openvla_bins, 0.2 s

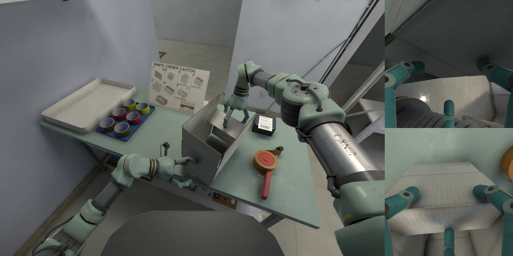R 187 -31 744, -11 78 62, 32 62 -72, 87, tips 0 -57 147, 47 20 146, -41 24 146. L -13 176 654, 82 19 54, 50 -69 -52, 84, tips 0 54 146, 42 -24 147, -42 -24 147. Base. Head 0 46. Camera 710, 0 -69 -72

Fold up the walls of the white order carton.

128 128 128 128 128 127 135 128 131 128 125 127 128 130 126 128 128 128 128 128 128 128 155 128 127 128 128 128 128 128 128 128 128 128 128 128 128
